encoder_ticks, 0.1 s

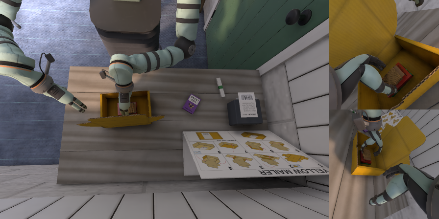R joints 44 48 -25 108 91 -89 21, 513 -169 887, 0 0 -100, 63 77 0, 70, tips 13 -2 105, 18 81 106, 4 81 105. L joints 48 13 -43 98 44 -116 97, 518 10 816, 0 0 -100, -100 -6 0, 59, tips 12 -4 105, 18 -75 105, 4 -75 106. Torso joints 214. Base. Camera 671 124 1500, -20 7 -98, 1 100 7
2544,2595,1764,3279,3079,1040,2290,70,13,-2,105,18,81,106,4,81,105,2599,2201,1562,3159,2549,731,3153,59,12,-4,105,18,-75,105,4,-75,106,214,0,0,2048

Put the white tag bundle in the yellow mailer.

2545,2595,1763,3279,3079,1039,2292,70,13,-2,105,18,81,106,4,81,105,2607,2261,1608,3247,2650,709,3070,51,12,-9,105,18,-70,105,4,-70,106,213,0,0,2048
